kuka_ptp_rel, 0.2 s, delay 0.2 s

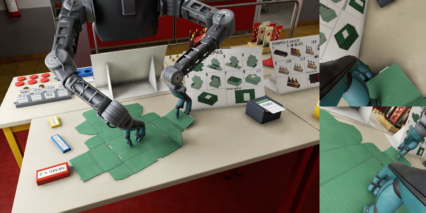R joints 58 22 -74 56 100 -81 -102, 537 -111 818, 1 -2 -100, -61 79 -2, 31, tips 15 24 124, 24 70 126, 6 69 125, -10 40 66. L joints 80 32 -116 103 -104 81 7, 426 146 821, 11 -29 -95, 33 -89 32, 30, tips 15 -24 124, 24 -68 125, 6 -69 125, -10 -40 66. Torso joints 397. Base. Camera 1353 -245 1474, -82 25 -51, 31 95 -3

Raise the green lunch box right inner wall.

R: PTP_REL {A1 0.02, A2 -0.06, A3 0.00, A4 -0.08, A5 0.00, A6 0.00, A7 -0.02}
R: GRIP(36.4)
L: PTP_REL {A1 1.30, A2 3.53, A3 1.13, A4 3.72, A5 -0.37, A6 -1.75, A7 -0.39}
L: GRIP(30.3)
